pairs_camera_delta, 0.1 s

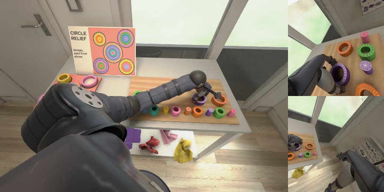R 405 49 294, 0 62 79, 76 -52 40, 96, tips 15 -12 123, 21 106 124, 4 106 125, -13 107 122, -28 104 102. L 318 8 717, 0 62 79, -81 46 -36, 75, tips 15 -3 125, 24 -93 126, 6 -92 126, -10 -40 66, -22 -39 59. Base. Head 49 52. Camera 609, 0 -62 -79

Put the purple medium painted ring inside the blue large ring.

R: position x=+0 y=+0 z=+0 | L: position x=+0 y=+0 z=+0 grip=-22 thumb thumb_x=+1 thumb_y=-21 thumb_z=-1 index index_x=-1 index_y=+12 index_z=+0 middle middle_x=+0 middle_y=+12 middle_z=-1 ring ring_x=+0 ring_y=+0 ring_z=-3 little little_x=+1 little_y=+0 little_z=-3 | base forward=+0 left=+0 turn_left=+0.0
